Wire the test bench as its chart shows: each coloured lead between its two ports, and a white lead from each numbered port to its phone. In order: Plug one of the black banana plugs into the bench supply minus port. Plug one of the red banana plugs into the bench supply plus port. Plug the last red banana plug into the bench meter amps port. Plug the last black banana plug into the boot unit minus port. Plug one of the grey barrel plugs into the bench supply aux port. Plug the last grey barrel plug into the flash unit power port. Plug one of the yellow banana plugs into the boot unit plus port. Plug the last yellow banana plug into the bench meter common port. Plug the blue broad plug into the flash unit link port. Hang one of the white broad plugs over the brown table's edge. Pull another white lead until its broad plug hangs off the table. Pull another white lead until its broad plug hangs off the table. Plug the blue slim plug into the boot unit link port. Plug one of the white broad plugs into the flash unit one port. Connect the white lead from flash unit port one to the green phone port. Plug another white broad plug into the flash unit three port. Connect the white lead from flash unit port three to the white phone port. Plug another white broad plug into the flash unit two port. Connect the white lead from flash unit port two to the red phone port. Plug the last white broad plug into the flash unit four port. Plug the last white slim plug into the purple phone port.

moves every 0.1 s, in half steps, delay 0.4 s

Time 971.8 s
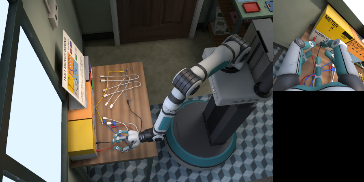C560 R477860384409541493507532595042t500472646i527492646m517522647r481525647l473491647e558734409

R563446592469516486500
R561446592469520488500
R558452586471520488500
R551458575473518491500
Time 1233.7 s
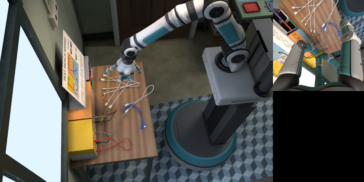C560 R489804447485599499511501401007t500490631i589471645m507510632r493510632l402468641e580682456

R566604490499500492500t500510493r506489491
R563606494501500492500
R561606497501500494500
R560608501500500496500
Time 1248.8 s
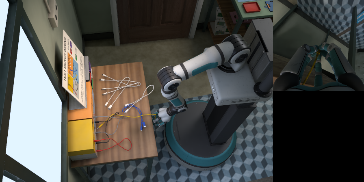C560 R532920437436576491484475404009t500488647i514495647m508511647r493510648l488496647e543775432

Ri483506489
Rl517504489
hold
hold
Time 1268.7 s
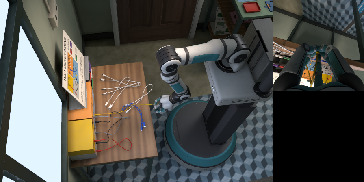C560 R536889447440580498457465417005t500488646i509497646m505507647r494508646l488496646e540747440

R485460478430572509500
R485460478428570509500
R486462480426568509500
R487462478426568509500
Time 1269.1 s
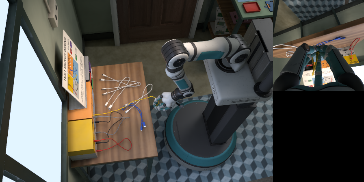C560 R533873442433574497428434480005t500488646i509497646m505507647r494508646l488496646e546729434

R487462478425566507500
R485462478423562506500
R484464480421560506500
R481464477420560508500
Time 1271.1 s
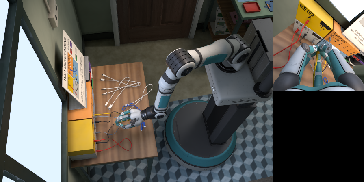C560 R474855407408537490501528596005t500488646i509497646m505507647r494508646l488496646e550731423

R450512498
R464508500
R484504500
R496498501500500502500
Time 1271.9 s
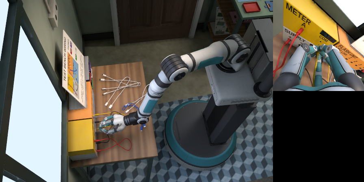C560 R452860403407535490500529596005t500488646i509497646m505507647r494508646l488496646e545744426

R498500502499502506500
R492502501498504514500
R490504501498504518500
R492502501498504518500
R492498503
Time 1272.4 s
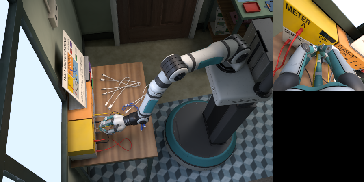C560 R451860403406533490500529596005t500488646i509497646m505507647r494508646l488496646e545745426

R492496503500502504500
R492496501
R488498501
R484496500
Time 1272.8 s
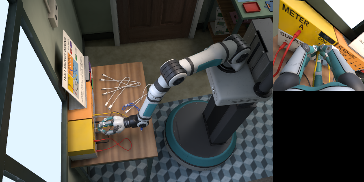C560 R449861403403523492500530595005t500488646i509497646m505507647r494508646l488496646e545751424

R480496501
hold
R480494500
hold
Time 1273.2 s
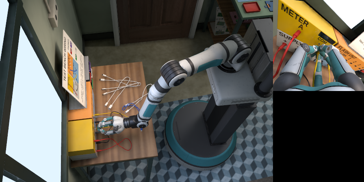C560 R449861403403523493500530595005t500488645i509497646m505507647r494508646l488496646e545753424

hold
R502494502
R520494504
R520498504
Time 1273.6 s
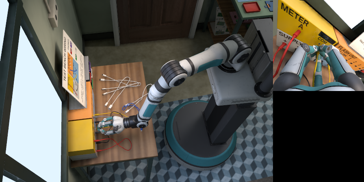C560 R448861403403523493500530595005t500489645i509497646m505508647r494509646l488496646e545753424

R514496504
hold
hold
hold
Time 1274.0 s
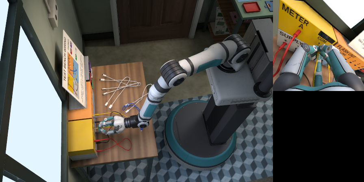C560 R450861403403522493500530595005t500488645i509497646m505507647r494508646l488496646e545752424

hold
R494498501498500502500
R488496501498500504500
R490498503500500504500
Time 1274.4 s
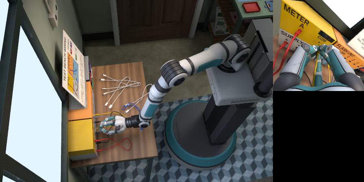C560 R451861403403522493500530595005t500488645i509497646m505507647r494508646l488496646e545752424

R492498501
R492498501
R492496501
R492496501
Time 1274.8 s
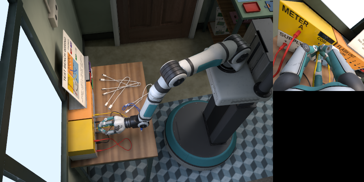C560 R449860403402520493499531595005t500488645i509497646m505507647r494508646l488496646e545753424

R490496501
hold
hold
hold
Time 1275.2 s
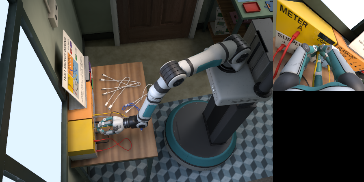C560 R447861403402520493499531595005t500488645i509497646m505507647r494508646l488496646e545754425

hold
R494496501
R490496501
R488496501
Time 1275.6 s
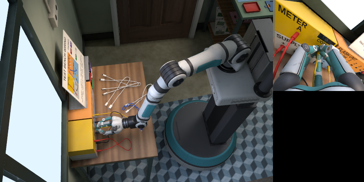C560 R447861402402520493499531595005t500488645i509497646m505507647r494508646l488496646e545754425

R484496500
R482496500
R480496501
hold
hold
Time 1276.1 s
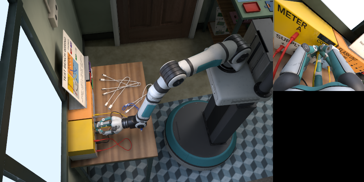C560 R446861402402520493499531595005t500488645i509497646m505507647r494508646l488496646e545755425

hold
R496498501
R502496502t500511494i483506489m489485488l517506490
R502498502t500506496i489504493m493491492r507490492l511504493
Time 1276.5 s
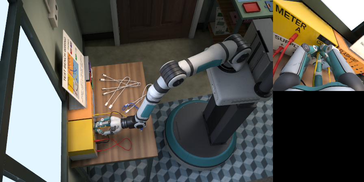C560 R445861402402520493499531595005t500488645i509497646m505507647r494508646l488496646e544756425

R502498502t500497499i502500498m501502497r499501498l500501498
Rt500491501i511497500m507509500r494508500l492498500
Rt500490502i512497501m508511501r493510501l491498501
Rt500492502i512497502m508510502r493509502l490498502
R504496502t500497500i505498501m504505501r497505501l495499501
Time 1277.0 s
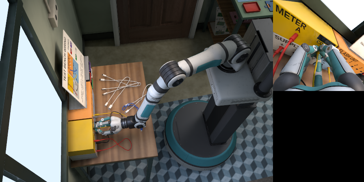C560 R445861402402520493499531595006t500488646i509496646m505508647r494509646l488495646e544755425

Rm501501500r499501500l499499500
R504496502t500499500i500499500m500501500r500501500l500499500
R516494502t500495500i504499500m502503500r498503500l496498500
R530488504i505499500m503504500r497504500l495499500
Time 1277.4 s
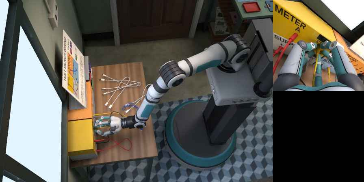C560 R445861402402520493499531595029t500478647i522493647m513518647r487518647l478493647e544755425

R544480505500500498500t500496500
R554470507
R565450508501500494500
R573430511499500488500
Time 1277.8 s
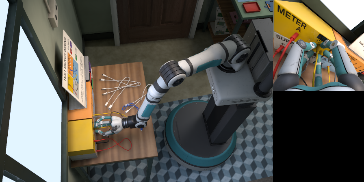C560 R447860402402520493499531595033t500475647i523492647m514519647r486520647l477492647e545754425

R582420518496502483500
R591426531488504482500
R597444550476506479500
R599464567467510474500
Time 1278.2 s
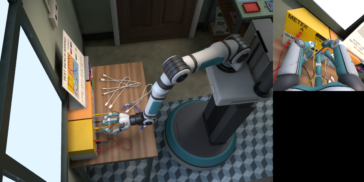C560 R460852404403524493500530595039t500473647i526492647m516522647r484522647l474492647e547743423

R599476577461516473500
R599482579459520473500
R594486574459520475500
R583488565465520477500
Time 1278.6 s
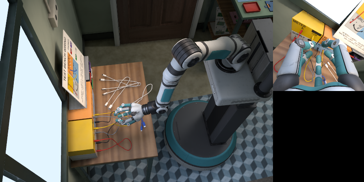C560 R482838414409540491511544589039t500473647i526492647m516522647r484522647l474492647e557713428

R561492548474518483500
R536494531483512490500
R516498514493506495500
R507498507
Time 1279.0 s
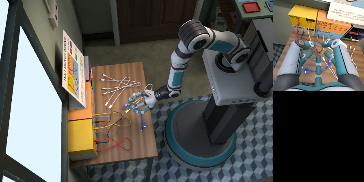C560 R500836428415552490530562572039t500473647i526492647m516522647r484522647l474492647e561703436

R502498502
hold
R502498502t500499500l499499500
Rt500491503i512496504m505507503r495507503l488496504
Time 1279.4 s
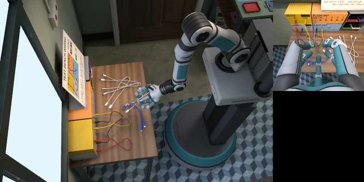C560 R507835433419557491540566563039t500473647i526492647m516522647r484522647l474492647e564697441

Rt500474506i539487505m517524506r483524506l458486505
Rt500454504i562480498m526536503r474536503l435479496
Rt500449498i568478484m527537499r473537499l435479486
Rm523532494r477532494l450484478
Rt500479495
Rt500491497i512496491l485495488
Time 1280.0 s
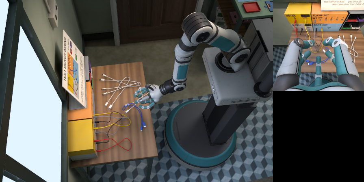C560 R507835433419557491540566563057t500463650i538488651m521529650r479529650l461488651e564697441

Ri509497493
R502500502500498500500t500502499i508497494m500499499r500499499
R502508498501492494500t500507500m497496500r503496500
R499518494506482487500t500510500m495493500r505493500
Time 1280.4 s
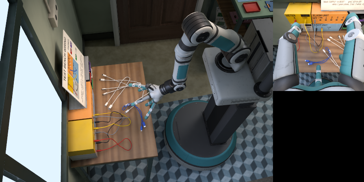C560 R507835433419557491540566563158t500411648i604466636m551571648r449571647l392465633e564697441

R496536485513464475500t500511500m494492500r506492500
R497554477522444466500t500510500m494491500r506491500
R497562475533430464500t500507500m494491500r506491500
R497560473542426469500t500505500m494491500r506491500
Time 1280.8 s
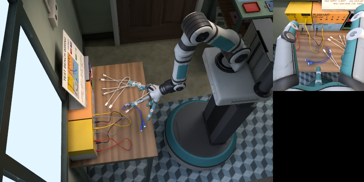C560 R507836433420559489539565565158t500412647i613463629m551571647r449571647l388464629e564697442

R497550477547432480500t500505500m493491500r507491500
R498540482548440488500t500506500m493491500r507491500
R500530484541450493500t500507500m493491500r507491500
R502524486531460494500t500508500m493491500r507490500
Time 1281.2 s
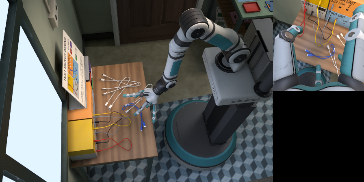C560 R506849427446580474517541590131t500426647i612464630m543559647r457559647l387464629e560700448

R499522490525466493500t500508500m493491500r507490500
R499520492521470493500t500508500m493490500r507490500
R499516492515476494500t500508500m497495500r503496500
R501512494511480493500t500508500m497496500r503496500
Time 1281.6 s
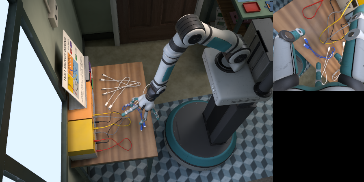C560 R506858423463591483478509597109t500433647i612464630m535548647r465548647l387464629e558704442

R500510496509482493500t500509500m498497500r502497500
R499510496509482495500t500510500
R500512496507482495500t500505499i501500499m497496499r503496499l500500501
R503512494507482493500t500501500m499499500r501499500
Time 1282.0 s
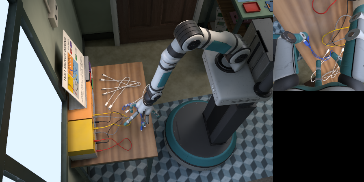C560 R506862421469595489460498592088t500442647i612464630m529540647r471539647l387464629e557707439

R501510494507482493500t500502500
R501510494507482493500t500507499m497496499r502497499
R500512496509480495500t500501500m500501500r500501500l499500499
R500512496513480496500t500501500i503499497m500501500l498499498
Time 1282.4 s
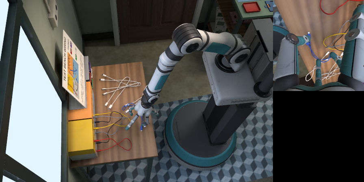C560 R506866420476597492446494584075t500452647i611464631m526536647r474536646l387463629e555710437

R501510494516480498500
R503510494518480502500m501501500r499501500
R502508496518480504500
R502510496519480506500
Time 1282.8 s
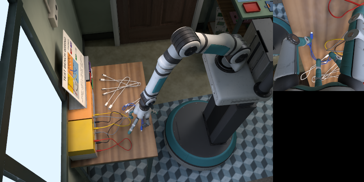C560 R506868418481598494436492576070t500456646i611464631m525534646r475535646l389464631e554712436

R500514496519480508500
R501524494517478508500
R500534496517478506500
R500538498
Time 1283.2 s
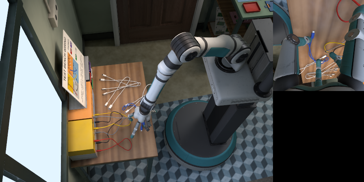C560 R506871417481598504425483564074t500455647i612464630m526536647r474536646l387463629e554715431

R500532500502496502500
R502516502
hold
hold
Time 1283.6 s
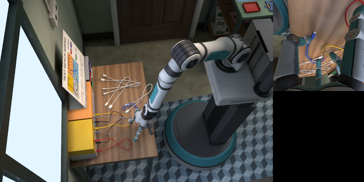C560 R506878416474595515417470546074t500455647i612464630m526537647r474537646l387463629e553723424

hold
R502506500
R502514500
R502518502
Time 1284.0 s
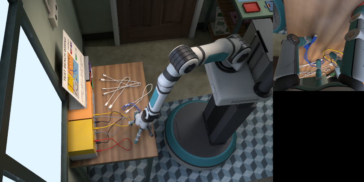C560 R506881416473595515417470546074t500455647i612464630m526537647r474537646l387463629e552725423

R502514502
R502508502
hold
R490498503
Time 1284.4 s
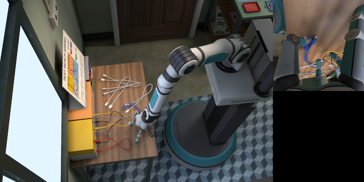C560 R506884416474595515416470546074t500455647i612464630m526537647r474537646l387463629e552728423

R477498505
R467498508
R463498509
R460498511
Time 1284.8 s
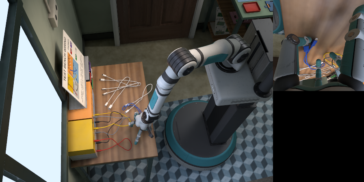C560 R505885416474595515416470546074t500455647i612464630m526537647r474537646l387463629e551729423

R464494512
R475474509
R489450507
R511434511501500494500
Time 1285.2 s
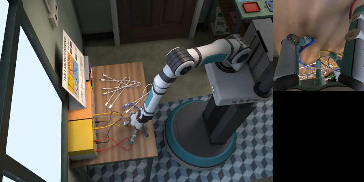C560 R496885417474595514416470546074t500455647i612464630m526537647r474537646l387463629e549731426

R526430517500498486500
R539440525497498479500
R549454530491500475500
R551462530485502474500
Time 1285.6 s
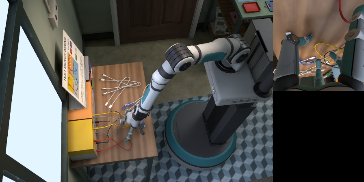C560 R494876419475596515416471546074t500455647i612464630m526537647r474536646l387463629e550724429

R547464530483502476500
R535472523484502482500
R523482513487502490500
R513490508
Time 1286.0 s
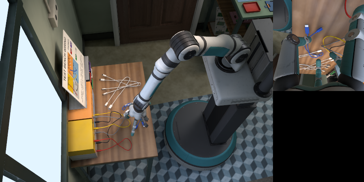C560 R502866424489599510413485546074t500455647i612464630m526537647r474536646l387463629e553715434

R505496505498500498500
hold
hold
hold
